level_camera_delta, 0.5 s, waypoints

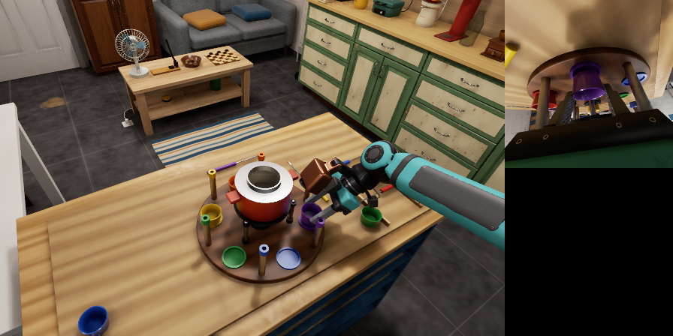R 185 647 533, -64 77 -5, 7 0 -100, 55. Camera 726, 2 68 73, 100 -3 0

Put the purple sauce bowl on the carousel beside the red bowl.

R500514500500500500490
